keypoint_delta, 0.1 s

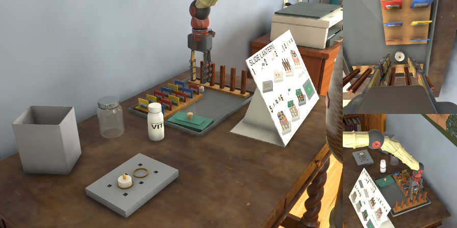R 102 559 1446, 0 100 0, -78 0 62, 52. Base. Camera 629, -1 45 89, 100 3 0

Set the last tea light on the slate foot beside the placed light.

R499500498 B500500500
